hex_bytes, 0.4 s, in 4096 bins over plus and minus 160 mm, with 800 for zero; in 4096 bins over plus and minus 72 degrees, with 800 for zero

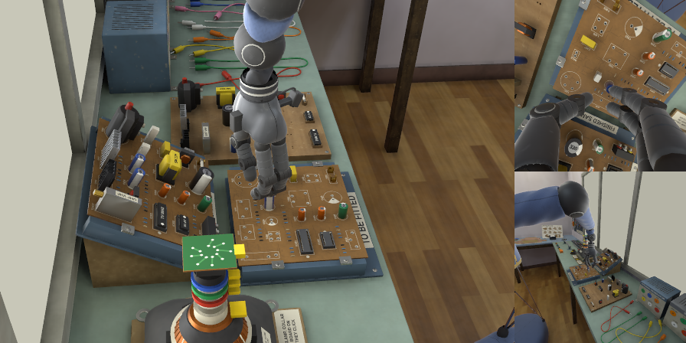R 19 740 877, 1 100 0, 52 -1 -86, 25, tips 0 -24 177, 15 25 181, -15 22 178. Base. Camera 1591, 2 64 77, 100 -3 0

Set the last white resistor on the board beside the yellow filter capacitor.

99A5557737FD7FA76FD4C8008008008007577BB800800800800800800
